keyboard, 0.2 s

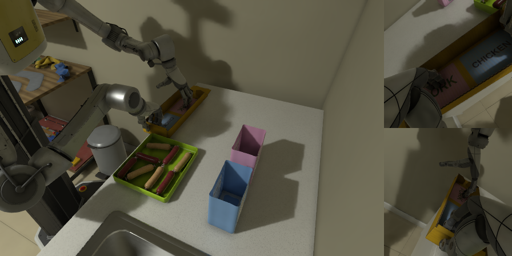R -173 570 691, -4 100 4, 51 -1 86, 6, tips 17 42 133, 25 63 136, 6 64 136, -11 64 132. L -103 572 905, -32 93 16, -84 -36 40, 104, tips 6 29 124, 25 -129 124, 7 -127 124, -11 -131 120. Base. Camera 607, -1 64 77, 100 1 0

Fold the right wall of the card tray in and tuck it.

R> a1 r3 w1 k1 e3 j8 x1 thumb 0 -2 0 ring 0 1 -1 L> f1 index 1 -1 0 middle -1 -3 0
